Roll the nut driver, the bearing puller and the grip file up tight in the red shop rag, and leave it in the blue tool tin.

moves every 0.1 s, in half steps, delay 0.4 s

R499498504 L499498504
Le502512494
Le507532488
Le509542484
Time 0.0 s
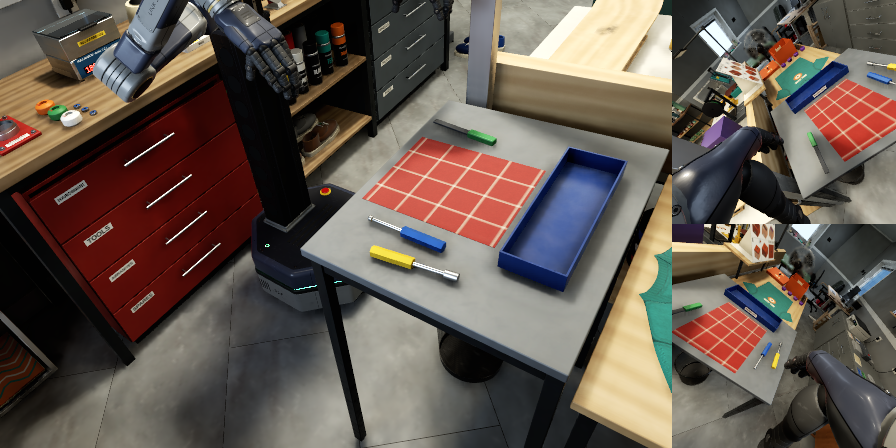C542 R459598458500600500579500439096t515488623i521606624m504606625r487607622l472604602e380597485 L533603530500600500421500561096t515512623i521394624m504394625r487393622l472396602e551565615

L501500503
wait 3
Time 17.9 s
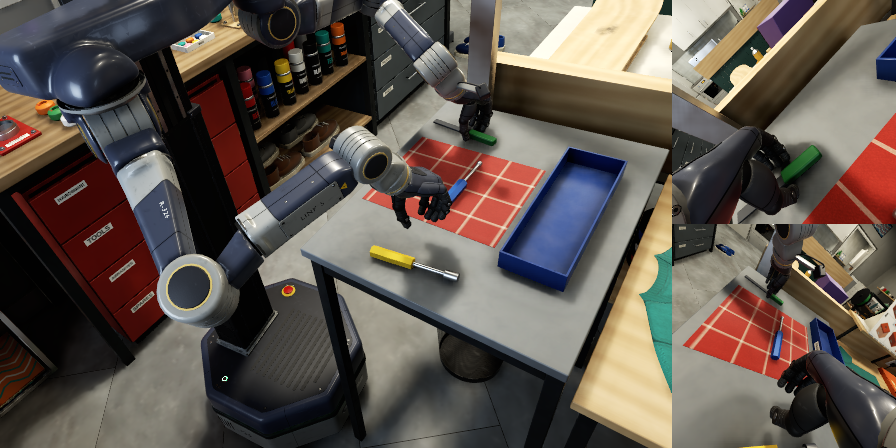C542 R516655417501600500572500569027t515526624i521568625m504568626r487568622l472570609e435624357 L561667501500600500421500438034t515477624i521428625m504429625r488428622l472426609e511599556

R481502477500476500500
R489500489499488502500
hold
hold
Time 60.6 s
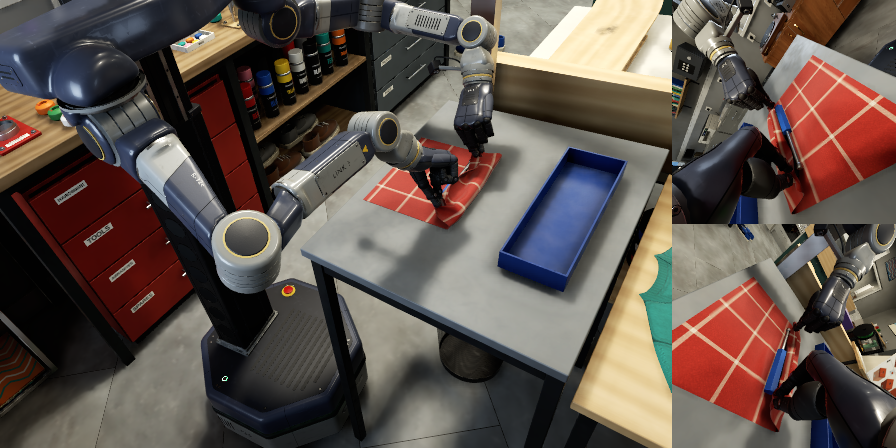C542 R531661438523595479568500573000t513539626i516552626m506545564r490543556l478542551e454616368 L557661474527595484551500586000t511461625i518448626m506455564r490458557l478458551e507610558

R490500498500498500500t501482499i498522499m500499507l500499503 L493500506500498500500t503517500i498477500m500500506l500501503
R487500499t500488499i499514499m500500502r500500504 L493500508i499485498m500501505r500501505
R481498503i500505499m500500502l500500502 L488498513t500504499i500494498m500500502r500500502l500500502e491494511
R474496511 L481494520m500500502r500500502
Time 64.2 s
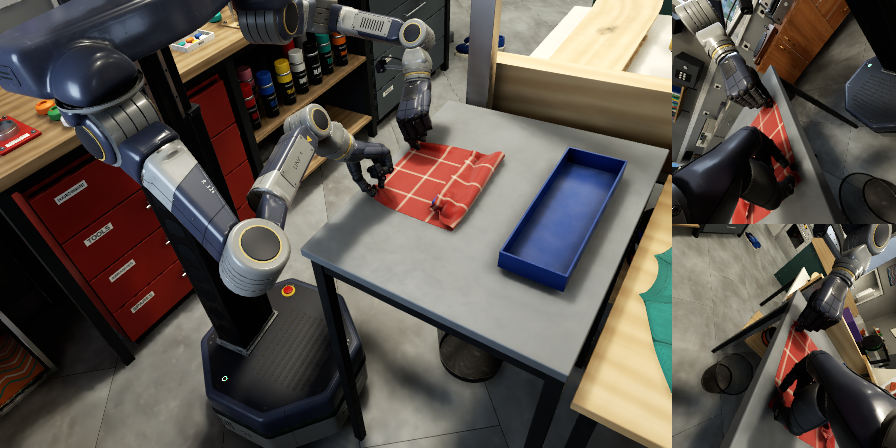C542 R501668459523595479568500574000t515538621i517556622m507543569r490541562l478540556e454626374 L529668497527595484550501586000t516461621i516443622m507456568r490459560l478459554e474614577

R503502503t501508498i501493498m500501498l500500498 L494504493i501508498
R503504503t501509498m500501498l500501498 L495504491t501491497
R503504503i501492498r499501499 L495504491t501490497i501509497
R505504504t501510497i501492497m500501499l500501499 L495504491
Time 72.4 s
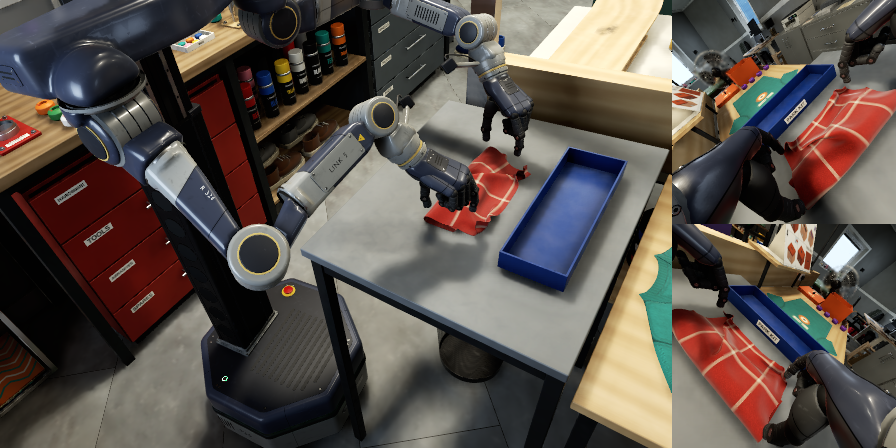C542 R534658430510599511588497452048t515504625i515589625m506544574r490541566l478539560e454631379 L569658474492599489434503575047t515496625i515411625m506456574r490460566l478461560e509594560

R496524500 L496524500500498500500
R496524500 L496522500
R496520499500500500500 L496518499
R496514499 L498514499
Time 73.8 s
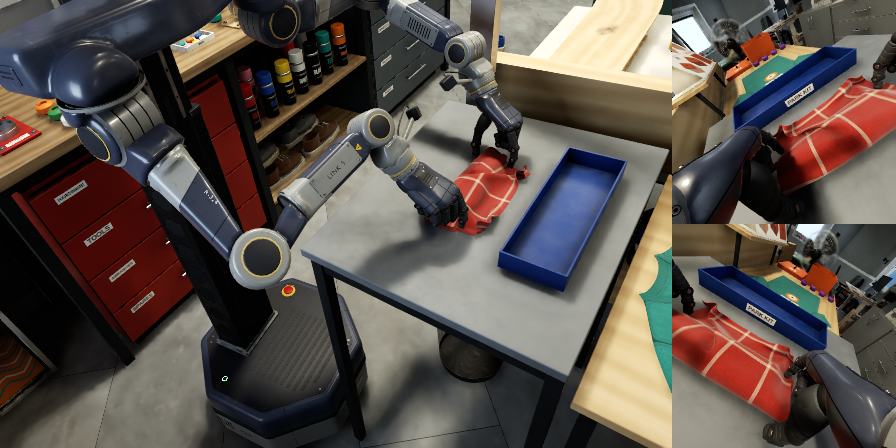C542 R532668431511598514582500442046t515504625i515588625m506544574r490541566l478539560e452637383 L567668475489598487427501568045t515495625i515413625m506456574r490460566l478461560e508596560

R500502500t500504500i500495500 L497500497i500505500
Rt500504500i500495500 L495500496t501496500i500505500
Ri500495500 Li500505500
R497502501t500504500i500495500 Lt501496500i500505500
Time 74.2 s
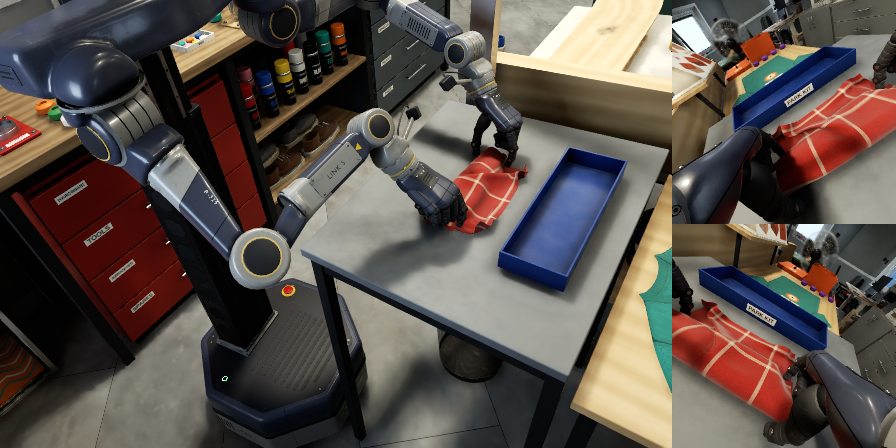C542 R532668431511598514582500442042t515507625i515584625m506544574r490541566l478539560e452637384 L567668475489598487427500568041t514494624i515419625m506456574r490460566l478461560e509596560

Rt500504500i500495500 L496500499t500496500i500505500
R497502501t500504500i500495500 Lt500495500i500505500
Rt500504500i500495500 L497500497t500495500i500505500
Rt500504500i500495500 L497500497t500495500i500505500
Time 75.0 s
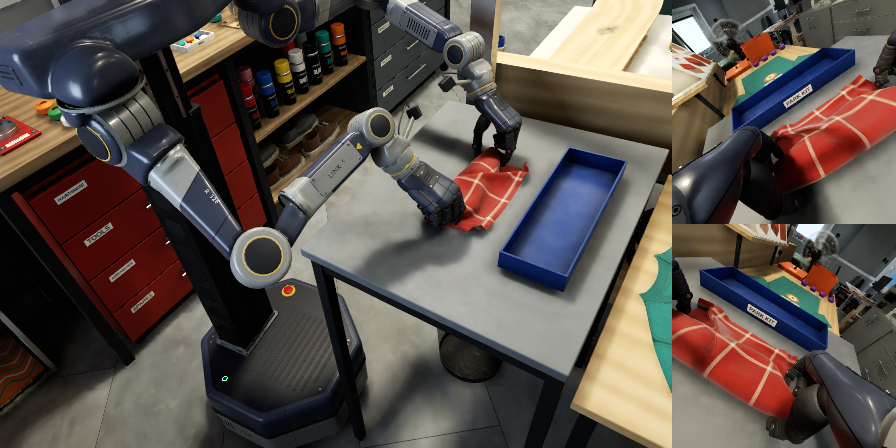C542 R532667432511598514582499442030t514513624i515574625m506544574r490541566l478539560e452636384 L566667474489598487427501568028t515486624i515430625m506456574r490460566l478461560e509595560

Rt500505500i500495500 L496502499t500494500i500505500
Rt500505500i500495500 Lt500494500i500506500
R497504501t500505500i500495500 Lt500494500i500506500
Rt500506500i500495500 L497502497t500494500i500506500
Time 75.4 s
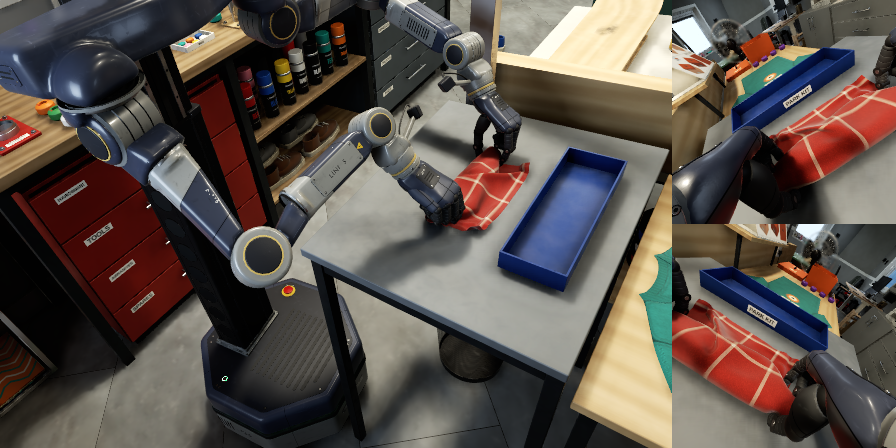C542 R532667432511598514582499442023t514518624i515569625m507544574r490541566l478539560e452636384 L566667474489598487427501568021t515482625i515435626m506456574r490460566l478461560e509595560

Rt501506500i501495500 Lt500493500i501506500
R498504499t501506500i501494500 Lt500493500i501506500
Rt500506500i501494500 Lt500493499i501507499
R497504501t500506500i501494500 Lt500493499i501507498
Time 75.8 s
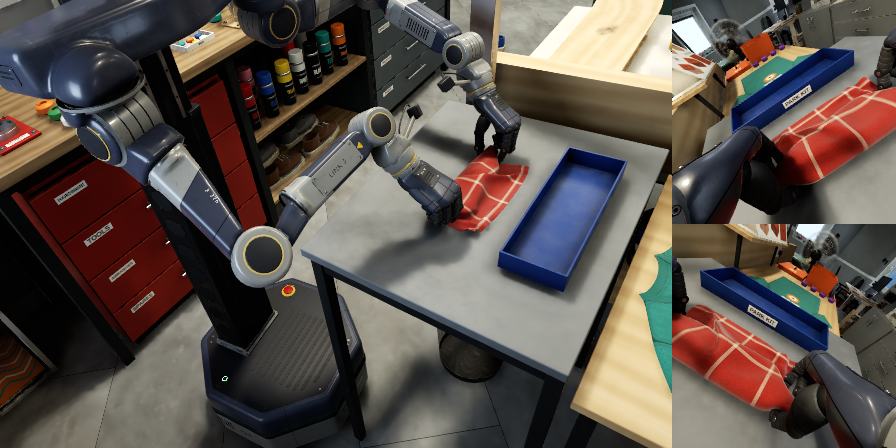C542 R532667432511598514582499442015t515524625i515564626m507544574r490541566l478539560e452636384 L566667474489598487427501568013t515477625i516442626m506456574r490460566l478461560e509595560

Rt500506500i501494500 Lt500493499i501506498
Rt500506500i501494500 Lt500494500
Rt500507500i501493499 Lt500494500
Rt500507499i501493498 Lt500493499
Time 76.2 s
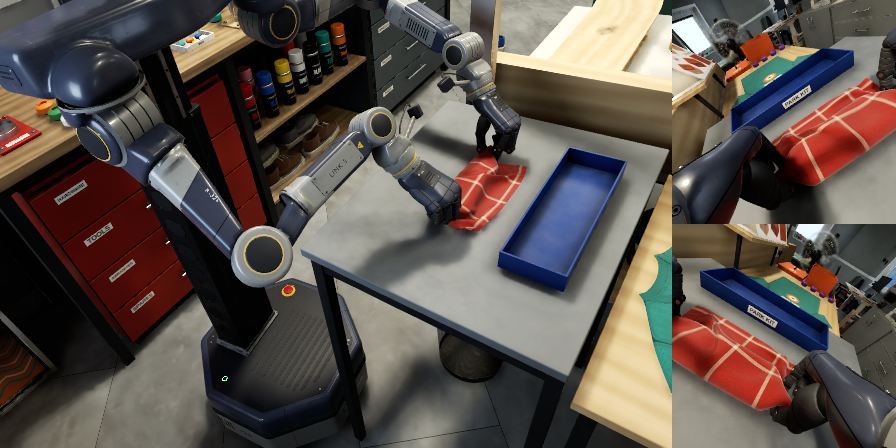C542 R533667432511598514582499442004t515531625i516557626m506544574r490541566l478539560e453636384 L566667474489598487427501568002t515470625i517450625m506456574r490460566l478461560e509595560

Rt500509499i501493498 Lt500491499
Ri500497499 Lt500491499
Rt501511497i501491497m500500499r500500499l500500499 Lt500495499i500501500
Rt501518494i502483494m500500497r500500497l501500497 Lt501488496i501508497m500500499r500500499l501500499
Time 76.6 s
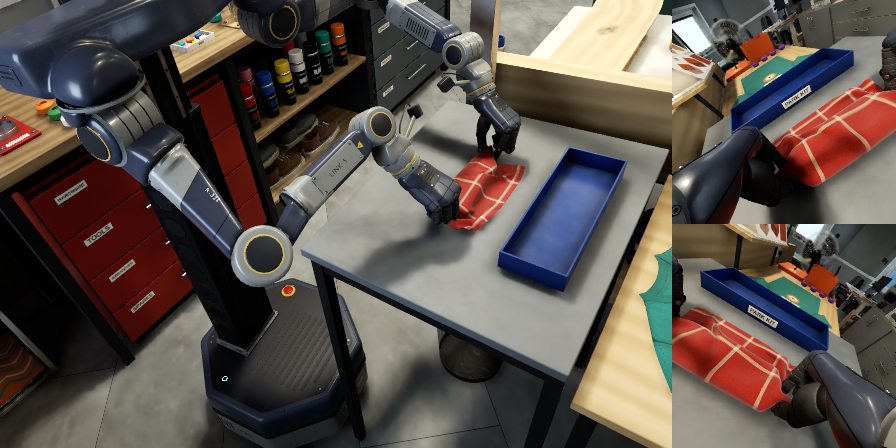C542 R532667433511598514582499442000t515534626i517553626m506544574r490541566l478539560e453636384 L566667474489598487427500568001t515469625i517449625m506456574r490460566l478461560e509595560

Rt502523491i504479491 Lt502481494i503516494m500500497r500500497l501500497
Rm500500497r500500497l501501497 Lt502478492i504519492
Rt502524491m500500497r500500497l501500498 Li502519492m500500497r500500497l501500497
Rm500500497l500500498 Lm500500497r500500497l501499497
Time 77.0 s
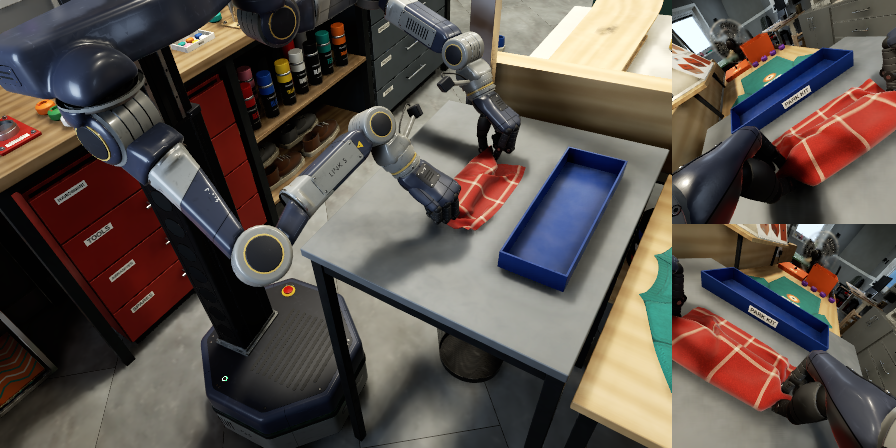C542 R532667433511598514582500442000t515534626i517551626m506544573r490541565l478539559e453636384 L566667474489598487427500568000t515466625i516448626m506456574r490460566l479461560e509595560

Rm500500497r500500497l500500498 Lm500500497
Rm500500497l500500498 Lm500500497r500500497l500500498
R498500499m500500497r500501497l500501498 L498500499m500500497l500500498
R498496499m500500497l500501498e506492496 L498494499m500500497r500499497l500500498e503492499
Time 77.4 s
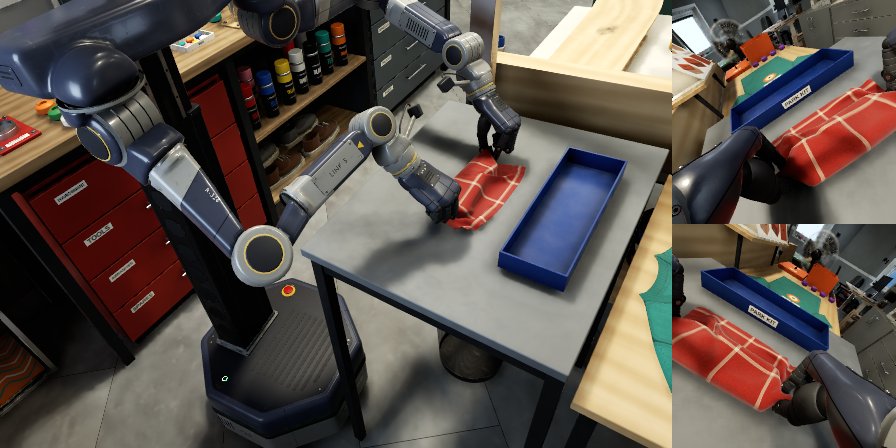C542 R532667433511598514582500442000t515536625i516552626m507544569r490541561l479540555e453636384 L566667474489598487427501568000t515465625i517449626m506456570r490460562l479461556e509595560

R498486499i504479491m500500497r500501498l500501498 L500484500m500500497l500499498e503486499
R498474499t501518494i503484494m500501498r500501498 L498472499t502482494i502516494m500500497
R500464500t501514496i502489496m500501498l500501499 L499462497t501487496i501511496m500499498r499499498l500499499
R503458497499500497500m500501499r499501499 L501458496499500497500t501488497i500509497l500499499
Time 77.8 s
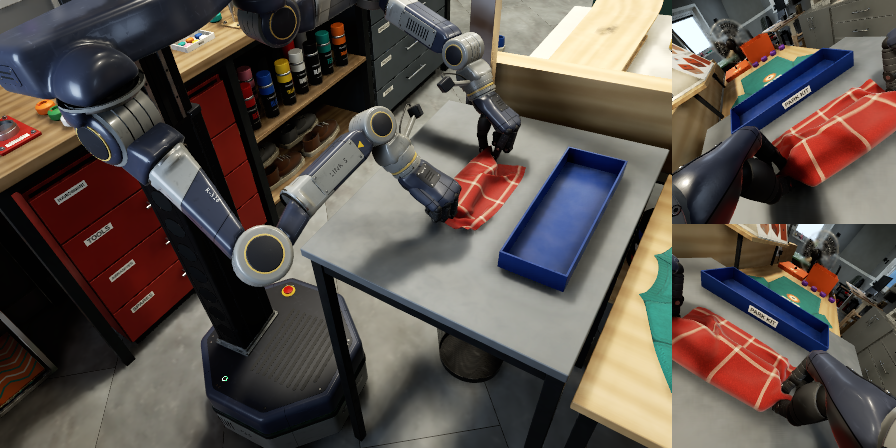C542 R533667433510598514582500442000t515536625i516552626m507544565r490541558l478541552e453636384 L566667474488598487427500568000t515465625i517449626m506456566r490459558l479460553e509594560

R509456493497500497500i501488496 L507456492497500497500t500486496i499511496r500498499
R514456486497500497500t501517495i502486495 L516456487495500496500t502484495i502512495
R521460480496500494500t501519494i502485494 L522460483495500496500t502482495i503514495r500499500e511488489
R525466476495500491500t501521493i502483493 L526466478496500494500t502480494i503516493
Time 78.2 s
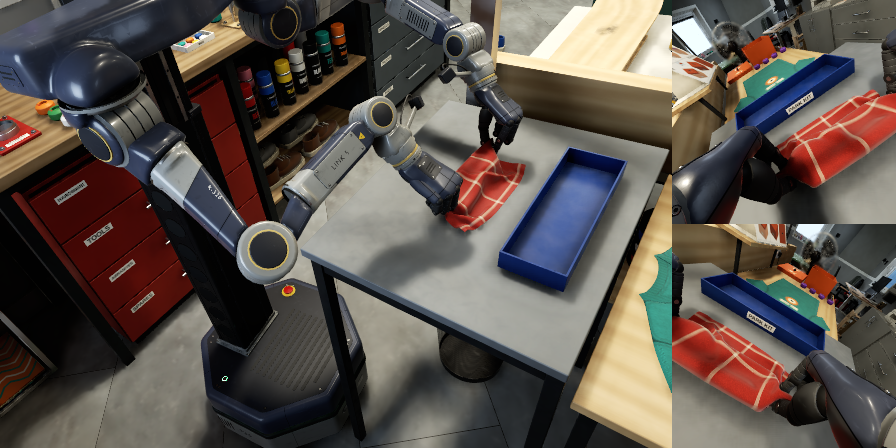C542 R533660432511598514582499442000t515535626i517551625m507545563r490542556l478542551e456633384 L566660473489599487427501568000t515466625i517449625m506455563r490458556l478459551e509591560

R524474477497500492500t502522492i504481492 L524474477494500493500t501480493i501519492
R517484483498500495500t502523492i504479491 L517484483495500496500t501478492i500521491
R508490490r500501499 L510490491t502479492
R502494494 L501494496
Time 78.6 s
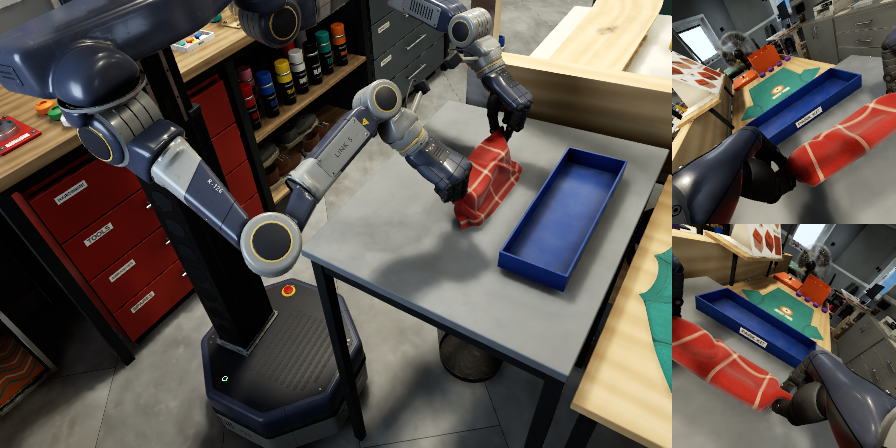C542 R539651428516598510581493442000t515536626i518552626m507545563r489542556l478542551e458628383 L572651469493598483427507568000t516464625i519448626m506455563r490457556l478459551e511588558

hold
hold
hold
hold
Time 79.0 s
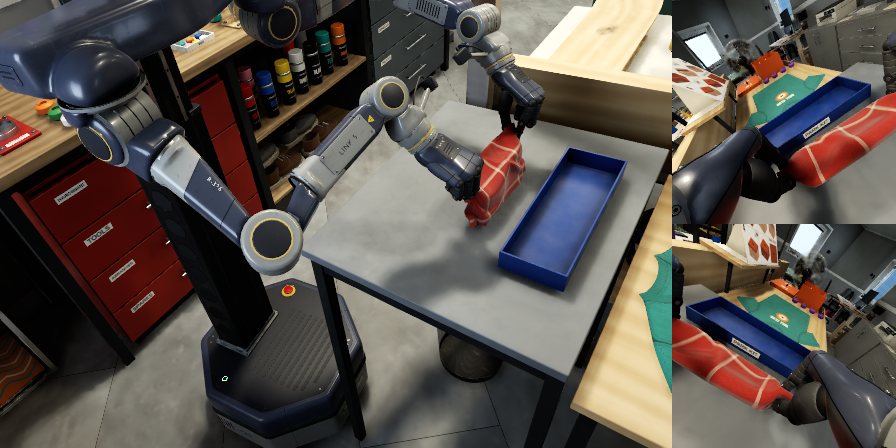C542 R542650426517598509581491442000t515536625i516552626m507545563r490543556l478542551e459627382 L575650467494598481427509568000t515465625i518449626m506455563r490457556l478459551e512589557

hold
hold
hold
hold
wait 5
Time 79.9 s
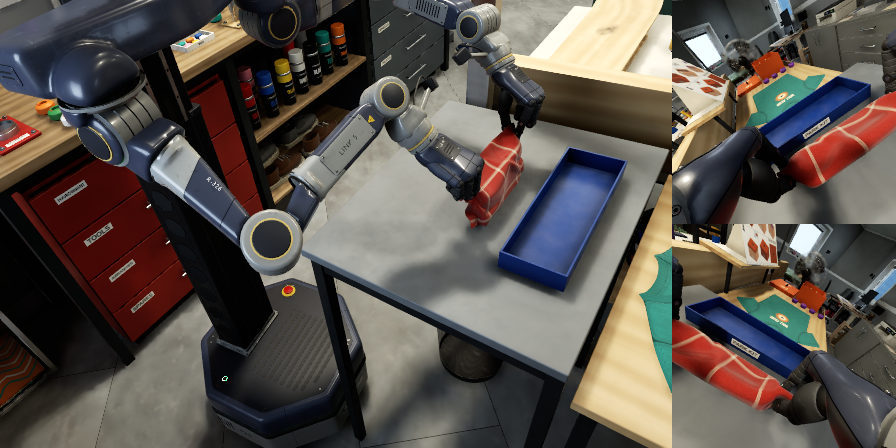C542 R542650426517598509581491442000t515536625i516552626m507545563r490543556l478542551e459627382 L575650467494598481427509568000t515465625i518449626m506455563r490457556l478459551e512589557

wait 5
R507498494498500499500e504490495 L507496494499500497500
R519498486499498497500 L515496489499498497500
R534498475499496497500 L530498480497496497500
R546498467498496495500 L540498471495496496500e524508467
R552496463496496494500 L546498467497496497500
R552498461496496494500 L548496467498496495500
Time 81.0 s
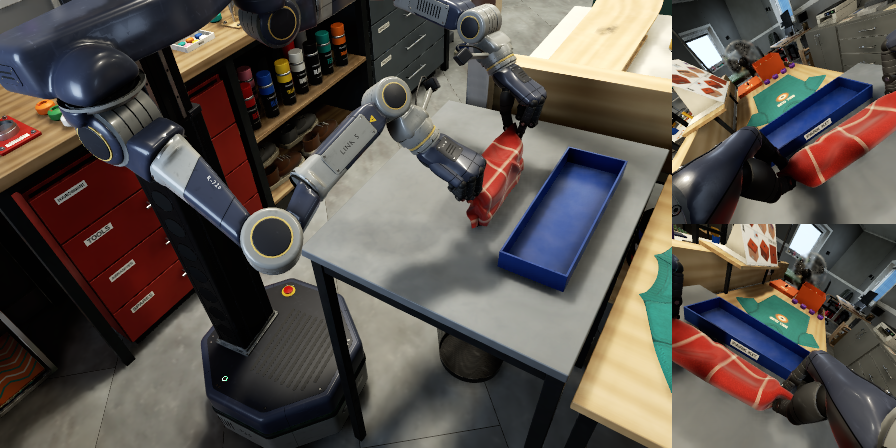C542 R545650424518598509582490443000t515536626i516552626m507545563r490543556l478542551e459626382 L578649465496598480427510567000t515465625i518449626m506455563r490457556l478459551e513590555

R550498462498496495500 L546498467496496494500
R545498464498498495500e511480500 L543498468496498494500
R541498467498500495500 L539500468
R538502470498500495500 L538500470498498495500
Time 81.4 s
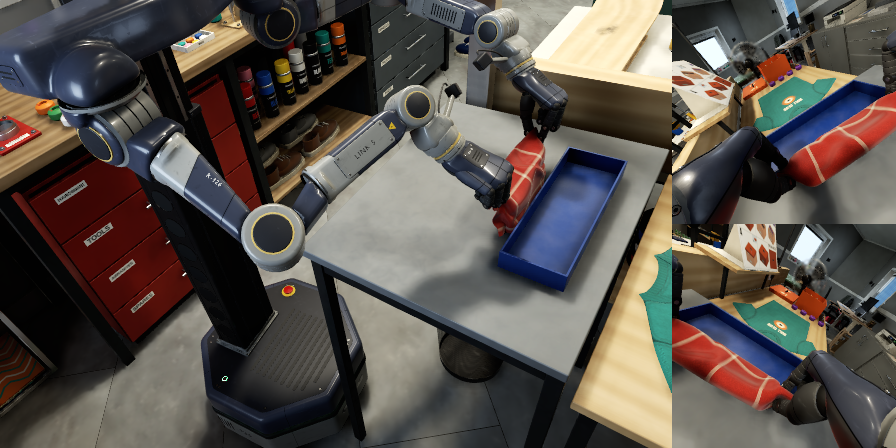C542 R557650416521598507583486446000t515536625i516552626m507545563r490543556l478542551e461623382 L589650458499597478425514565000t515465625i518449626m506455563r490457556l478459551e519592547

R528512474498498495500 L529510475496498494500
R521518480497500492500 L521518480496500494500
R515524484 L514524486496500494500e505522476
R511526489498500495500 L511524489
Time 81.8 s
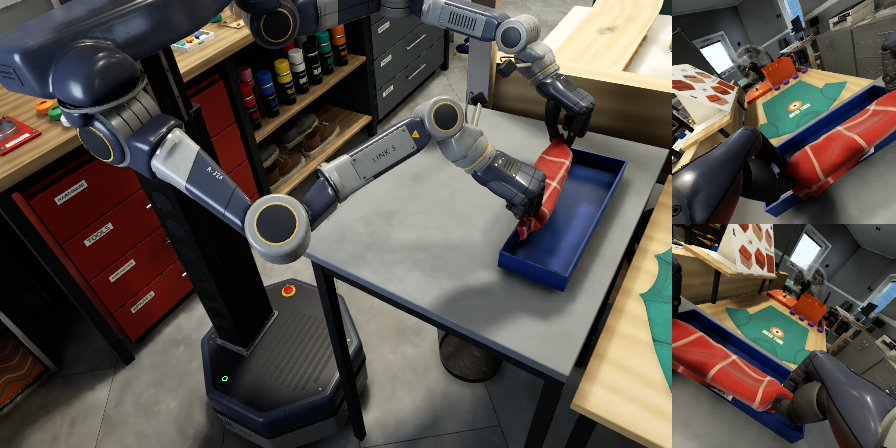C542 R566651409523597506583484447000t515536625i516552626m507545563r490543556l478542551e464620382 L597650452501597476425517564000t515465625i518449626m506455563r490457556l478459551e523596538

R511524489498500495500 L513522490497500497500
R512520487497500497500 L512520486497500497500
R512516487497500497500 L513516488497500497500
R509514489 L511512489497500497500
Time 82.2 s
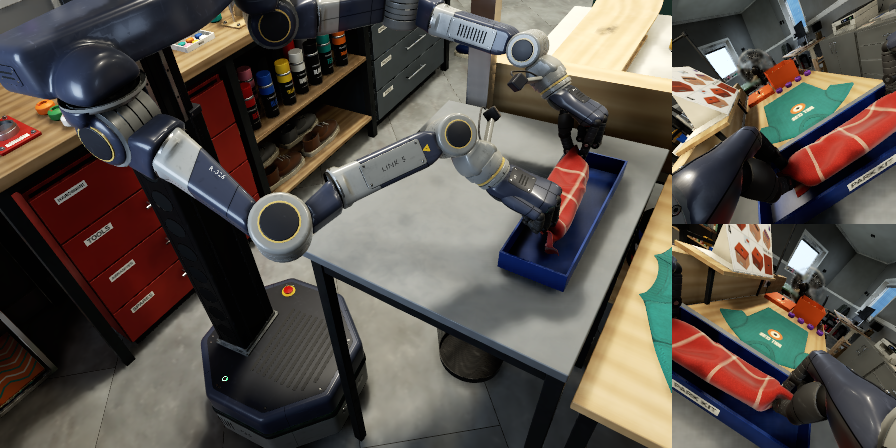C542 R571657405527596504582479447000t515536625i516552626m507545563r490543556l478542551e463621384 L602656448505596473426521563000t515465625i518449626m506455563r490457556l478459551e524601533

R506514491499500497500 L507512492
R502512494499500497500 L504512495499498497500
R500510496 L498510499
R497508497 L496506500
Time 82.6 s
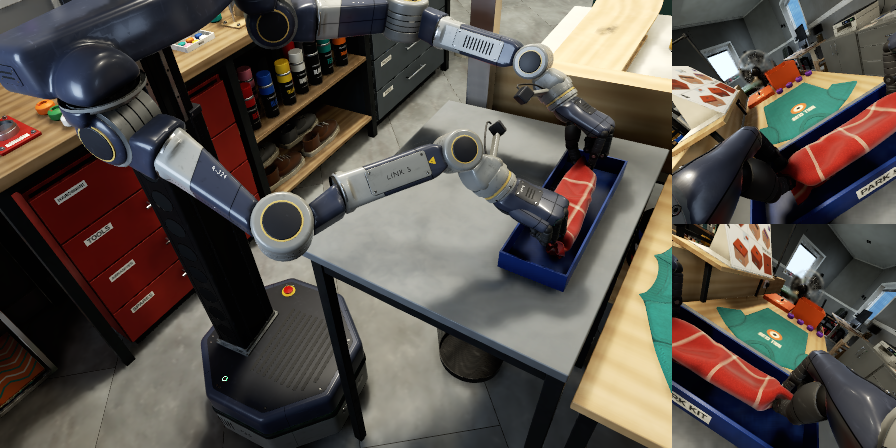C542 R575661403528596502582477448000t515536625i516552626m507545563r490543556l478542551e464622385 L606661445506595471426524563000t515465625i518449626m506455563r490457556l478459551e525606528

hold
L498498499
hold
hold
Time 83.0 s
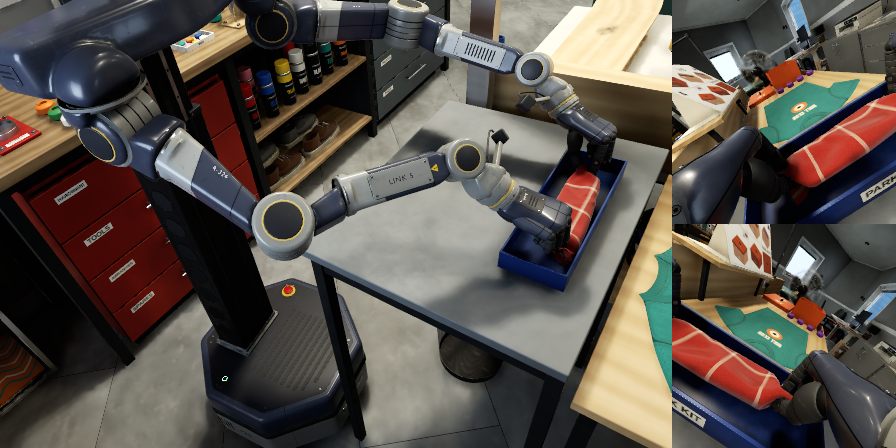C542 R575663402529596502582476448000t515536625i516552626m507545563r490543556l478542551e464622386 L606663445507595471426525562000t515465625i518449626m506455563r490457556l478459551e524608526

Ri504479491 Li502519491
R496498500t502516494i503487494m500499503r500499502l500499501 Lt502485495i501512495m500500502r500501502l500500501
Rt501503498i500503500m500499506r500499503l501499503 Lt501497498i499498499m500501507r500502506l500501503
Rt500494499i498513501m500498508r500498508l501498507 Lt500506499i497486500m500500508r500501506l501502507
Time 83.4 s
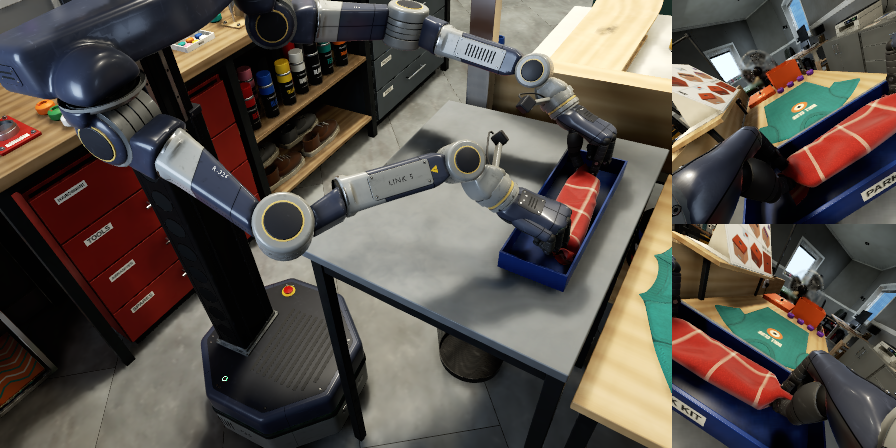C542 R575664402529596502582476448000t515536625i516552626m507545563r490543556l478542551e464623386 L607663445507595471426525562000t515465625i518449626m506455563r490457556l478459551e524608526

Rt500492499i497511499m500499508r500499505l501498506 Lt500507500i497488500m500500506r500501504l500501504
Rt500491500i498509499m500500506 Lt500508500i498490499m500500505r500500502
Rt500496500i499503499m500500502r500500502l500500502 Lt500503500i499497499m500501503r500500502l500500502
Rt500499500m500501501l500500502 Li500500499r500500502
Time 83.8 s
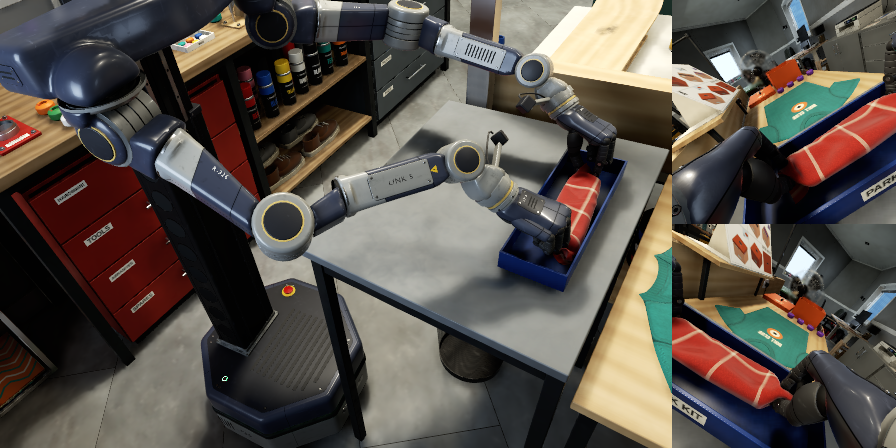C542 R575664402529596502582476448002t515534624i516560626m507543570r490541562l479540556e464623386 L607663445508595471426525562003t515466624i516440626m506456570r490459562l479460556e524608526

Rt500501500i500499500r500500502 Li500501500r500500502
L496498500t500496500i500502500r500501502l501500501
R494498498r500499501 Lt501490498i501506499m500500498r500500499l501500499
L497498503t501485496i502511497m500500497r500500497l501500497
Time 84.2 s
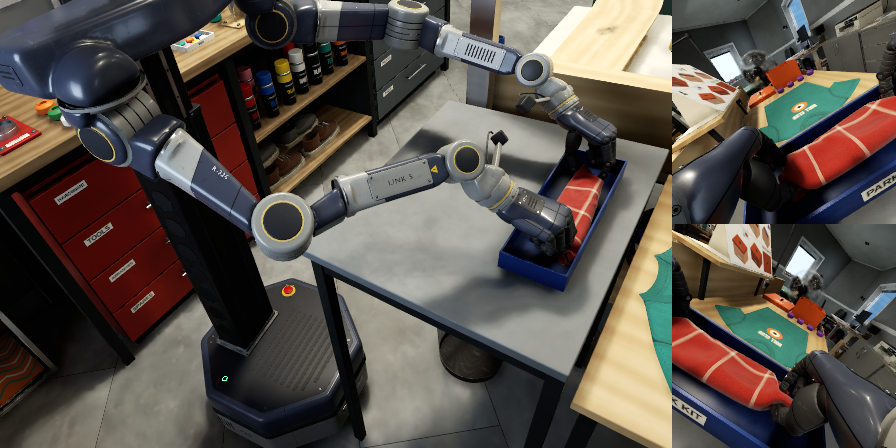C542 R575664402529596502582476448011t515528624i515565625m507544574r490541564l478539559e464623386 L607663445508595471426525562010t515471624i515435625m506456574r490459564l478461558e524608526

R493498497 L496496505t501489497m500500497
R490494494 L499492508t500497499i500503499m500500497r500500497l501500498
R485490490 L504488512t500501501i500500501m500500497r500500497l500500498
R482484486 L506484517t500502501i500498501m500500497l500500498
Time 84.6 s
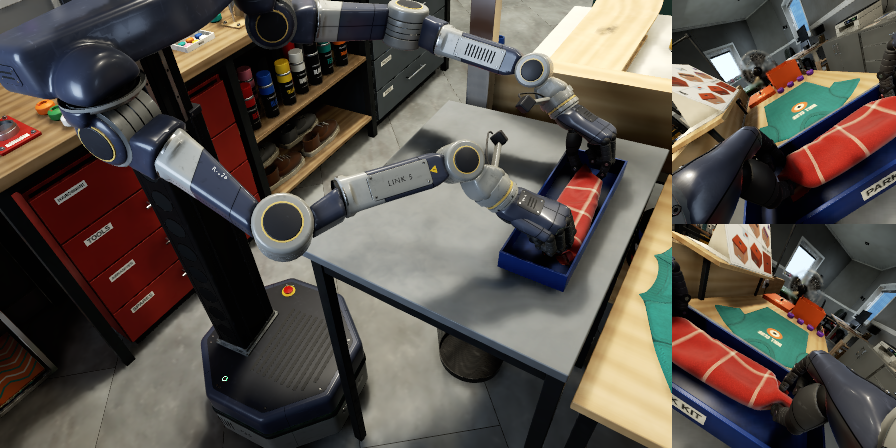C542 R575663402529596502582476448010t515529624i515564625m507544574r490540566l478539560e463623386 L607663446508595471426525562000t516461622i516443623m506456572r490459563l479460557e524608526

R480480485e491494479 L506478522502500501500i500498501m500500497r500499498l500499498
R478470485503500503500 L506468524503500503500m500500499r500499500l500499500
R477458487504500506500 L500458522504502506500t499501501m500500501r500499501l500500501
R470452494506500507500 L492452525506502507500t500508501i499495501m500500504r500501504l500501503e504462512
